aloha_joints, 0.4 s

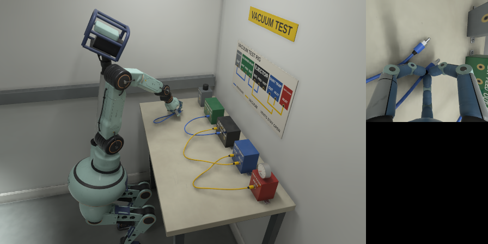R joints -33 -6 122 -21 20 78, 426 248 27, 48 28 -83, 80 -54 28, 8, tips 0 -12 132, 11 7 130, -10 6 132. Torso joints 58. Base. Camera 75 -1175 911, 22 81 -55, 97 -25 2
[-0.574, -0.103, 2.126, -0.369, 0.347, 1.354, 0.06, 0.000, -0.012, 0.132, 0.011, 0.007, 0.130, -0.010, 0.006, 0.132, 0.058, 0.000, 0.000, 0.000]

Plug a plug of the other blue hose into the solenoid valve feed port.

[-0.579, -0.121, 2.104, -0.341, 0.387, 1.326, 0.00, 0.000, -0.006, 0.129, 0.007, 0.004, 0.128, -0.002, 0.001, 0.126, 0.058, 0.000, 0.000, 0.000]
